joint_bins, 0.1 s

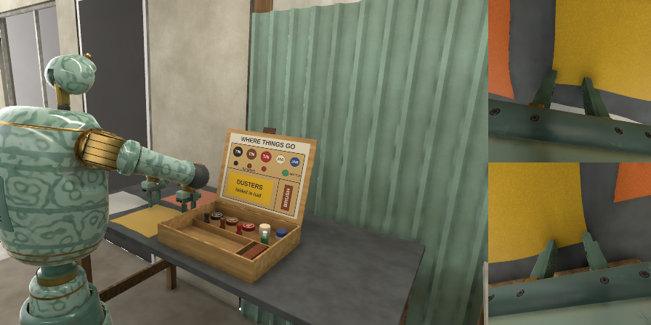R joints 75 22 -86 78 100 -97 -4, 522 -108 21, 0 0 -100, 100 1 0, 39. L joints 78 26 -93 82 101 -91 -3, 514 127 18, 0 0 -100, -100 -2 0, 38. Torso joints 321. Base. Camera -423 -1101 599, 78 58 -23, 60 -80 4

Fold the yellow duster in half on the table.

128 128 128 128 128 128 128 91 127 128 128 127 127 129 127 89 128 128 128 128
